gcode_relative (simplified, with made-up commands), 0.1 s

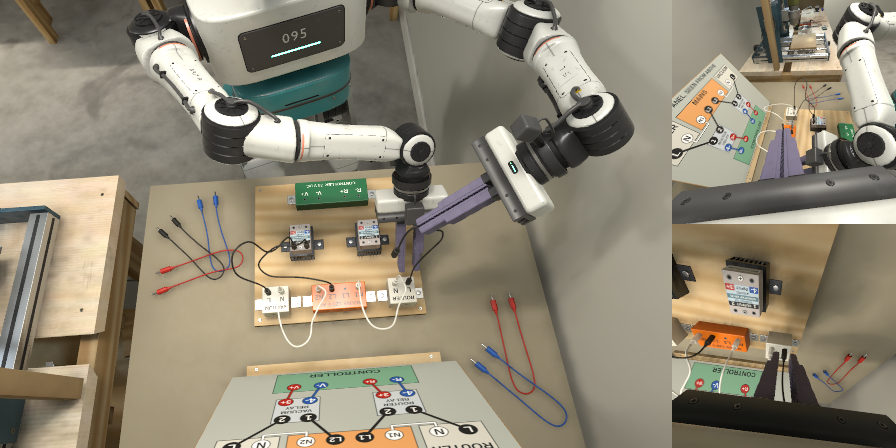R 568 75 100, 53 -15 -84, 29 96 1, 18. L 576 71 320, -4 -76 -65, -100 5 0, 2. Base. Camera 780 -145 930, -38 13 -91, 36 93 -2

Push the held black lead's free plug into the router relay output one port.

T1 G91 G1 X-14.2 Y0.6 Z15.7
T2 G91 G1 X-8.0 Y0.8 Z-2.1 A0.5 B-0.2 C-1.8 S0.0
